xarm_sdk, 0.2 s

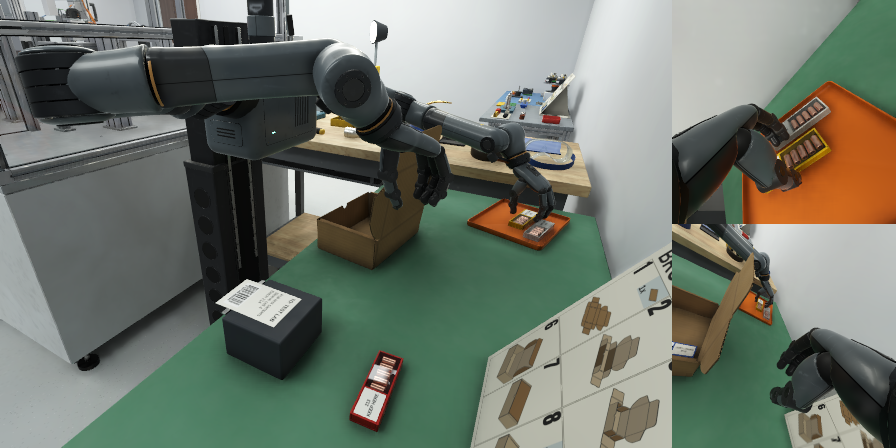R 521 -239 1054, 9 11 -99, 59 80 14, 28, tips 17 24 124, 26 69 125, 6 69 125, -15 69 121. L 706 317 854, 1 -1 -100, -96 29 -1, 50, tips 17 -13 124, 27 -79 125, 6 -80 125, -16 -80 121. Base. Camera 674 -784 1275, -42 79 -44, 88 48 3
right.set_servo_cartesian([521.0, -238.9, 1054.4, 172.0, 0.6, 143.4])
right.set_gripper_position(252)
right.move_thumb(16.9, 24.1, 123.5)
right.move_index(25.5, 69.2, 124.7)
right.move_middle(5.6, 69.0, 124.8)
right.move_ring(-14.6, 69.4, 120.8)
left.set_servo_cartesian([706.5, 317.4, 854.3, -179.4, -0.2, -107.0])
left.set_gripper_position(442)
left.move_thumb(17.2, -13.3, 124.1)
left.move_index(26.5, -79.4, 124.6)
left.move_middle(5.6, -80.1, 124.6)
left.move_ring(-15.5, -79.9, 120.9)
base.move(0.0, 0.0, 0.0)

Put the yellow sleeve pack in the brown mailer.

right.set_servo_cartesian([523.1, -238.2, 1053.5, 172.1, 0.5, 143.4])
right.set_gripper_position(253)
right.move_thumb(17.0, 23.9, 123.5)
right.move_index(25.1, 68.9, 124.7)
right.move_middle(5.6, 69.1, 124.7)
right.move_ring(-14.2, 69.2, 120.7)
left.set_servo_cartesian([701.9, 318.2, 838.2, -180.5, -0.2, -107.0])
left.set_gripper_position(447)
left.move_thumb(17.3, -13.1, 124.1)
left.move_index(26.4, -79.9, 124.9)
left.move_middle(5.6, -80.6, 124.7)
left.move_ring(-15.4, -80.0, 120.9)
